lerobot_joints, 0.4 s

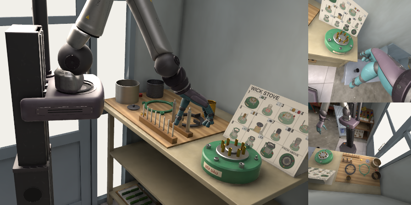R joints 11 25 -20 126 -81 -25 61, 452 -140 298, 0 0 -100, 100 0 0, 92, tips 15 -12 123, 19 106 124, 4 85 123, -13 92 123, -28 98 105. Torso joints 866. Base. Camera 64 -1126 776, 22 90 -37, 97 -22 6
{"j1.pos": 11.2, "j2.pos": 24.5, "j3.pos": -20.4, "j4.pos": 125.8, "j5.pos": -81.5, "j6.pos": -24.6, "j7.pos": 60.9, "grip.pos": 96, "thumb_x.pos": 15.0, "thumb_y.pos": -12.0, "thumb_z.pos": 123.1, "index_x.pos": 19.3, "index_y.pos": 105.5, "index_z.pos": 124.2, "middle_x.pos": 3.7, "middle_y.pos": 85.3, "middle_z.pos": 123.1, "ring_x.pos": -12.7, "ring_y.pos": 91.5, "ring_z.pos": 122.5, "little_x.pos": -27.7, "little_y.pos": 98.4, "little_z.pos": 105.1, "t1.pos": 865.8, "forward.pos": 0.0, "left.pos": 0.0, "turn_left.pos": 0.0}

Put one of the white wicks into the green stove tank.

{"j1.pos": 11.2, "j2.pos": 24.5, "j3.pos": -20.3, "j4.pos": 125.8, "j5.pos": -81.5, "j6.pos": -24.6, "j7.pos": 60.9, "grip.pos": 75, "thumb_x.pos": 14.9, "thumb_y.pos": -12.0, "thumb_z.pos": 123.1, "index_x.pos": 15.7, "index_y.pos": 105.6, "index_z.pos": 124.2, "middle_x.pos": 5.9, "middle_y.pos": 43.5, "middle_z.pos": 78.5, "ring_x.pos": -10.3, "ring_y.pos": 39.3, "ring_z.pos": 70.7, "little_x.pos": -21.0, "little_y.pos": 39.2, "little_z.pos": 60.8, "t1.pos": 865.8, "forward.pos": 0.0, "left.pos": 0.0, "turn_left.pos": 0.0}
